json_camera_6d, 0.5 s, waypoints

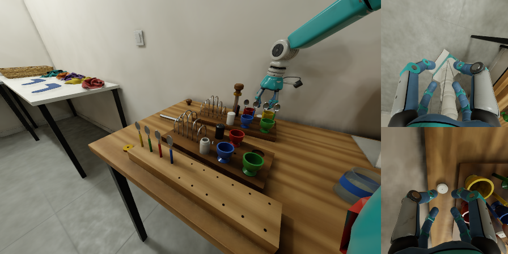R 336 -104 598, -3 82 56, -96 13 -24, 40, tips 0 -27 123, 27 0 123, 0 27 123, -26 0 123. L -425 113 15, 1 86 51, -46 -45 76, 49, tips 0 31 123, 31 0 123, 0 -31 123, -32 0 123. Base. Head -36 30. Camera 285, 0 -87 -50
{"right": {"position": [0.336, -0.104, 0.598], "rotation": [0.270, 0.551, -0.790, -0.962, 0.127, -0.240], "gripper": 0.040, "thumb": [0.000, -0.027, 0.123], "index": [0.027, 0.000, 0.123], "middle": [0.000, 0.027, 0.123], "ring": [-0.026, 0.000, 0.123]}, "left": {"position": [-0.425, 0.113, 0.015], "rotation": [-0.889, 0.240, -0.391, -0.459, -0.455, 0.763], "gripper": 0.049, "thumb": [0.000, 0.031, 0.123], "index": [0.031, 0.000, 0.123], "middle": [0.000, -0.031, 0.123], "ring": [-0.032, 0.000, 0.123]}, "base": [0.000, 0.000, 0.000], "head": [-0.629, 0.525]}

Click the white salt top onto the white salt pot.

{"right": {"position": [0.340, -0.092, 0.613], "rotation": [0.270, 0.551, -0.790, -0.962, 0.127, -0.240], "gripper": 0.040, "thumb": [0.000, -0.027, 0.123], "index": [0.027, 0.000, 0.123], "middle": [0.000, 0.027, 0.123], "ring": [-0.027, 0.000, 0.123]}, "left": {"position": [-0.425, 0.113, 0.015], "rotation": [-0.889, 0.240, -0.391, -0.459, -0.455, 0.763], "gripper": 0.050, "thumb": [0.000, 0.031, 0.122], "index": [0.031, 0.000, 0.123], "middle": [0.000, -0.031, 0.122], "ring": [-0.032, 0.000, 0.123]}, "base": [0.000, 0.000, 0.000], "head": [-0.628, 0.525]}
